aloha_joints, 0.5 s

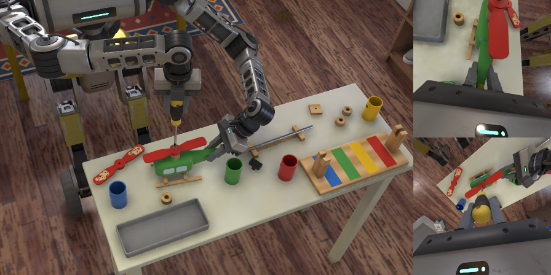R joints 107 -12 -87 60 -75 98 -89, 425 125 296, 0 0 -100, 31 95 0, 33. L joints 30 46 -27 87 -89 89 -77, 437 229 65, -7 -64 -77, -99 11 0, 21. Torso joints 402. Base. Camera 1232 -174 1308, -55 27 -79, 36 93 7
[0.526, 0.800, -0.478, 1.522, -1.550, 1.561, -1.349, 0.19, 1.866, -0.210, -1.513, 1.039, -1.316, 1.716, -1.550, 0.30, 0.402, 0.000, 0.000, 0.000]

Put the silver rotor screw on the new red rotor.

[0.527, 0.800, -0.478, 1.521, -1.550, 1.561, -1.349, 0.00, 1.846, -0.207, -1.512, 1.055, -1.335, 1.707, -1.712, 0.21, 0.402, 0.000, 0.000, 0.000]
